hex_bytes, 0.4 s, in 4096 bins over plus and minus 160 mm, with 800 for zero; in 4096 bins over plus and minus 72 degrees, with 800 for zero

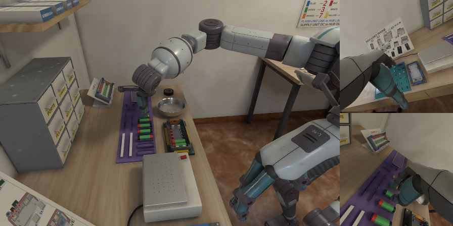R -122 548 820, 0 100 0, -13 0 99, 22, tips 21 37 154, 34 79 155, 9 79 155. L 193 351 245, 0 100 0, 95 0 31, 119, tips 22 14 152, 30 -130 154, 6 -130 154. Base. Camera 621, 0 56 83, 100 0 0

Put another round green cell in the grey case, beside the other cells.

80E80B94F800800800D0B800800800800800800800800800800800800800800800000800800800800800800800800800800800800
